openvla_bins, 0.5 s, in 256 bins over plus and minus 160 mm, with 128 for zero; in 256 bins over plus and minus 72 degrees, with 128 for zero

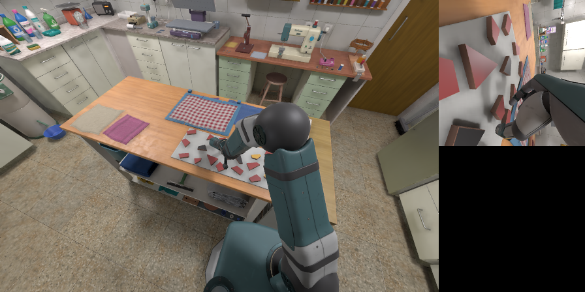R 7 -7 874, 29 4 96, -86 -42 28, 27, tips 15 18 125, 15 75 126, 6 43 74. Base. Head 19 53. Camera 733, 0 -60 -80

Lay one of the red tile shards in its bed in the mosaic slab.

126 128 134 121 128 135 40 128 135 128 128 121 128 128 128 128 128 128 128 128 128
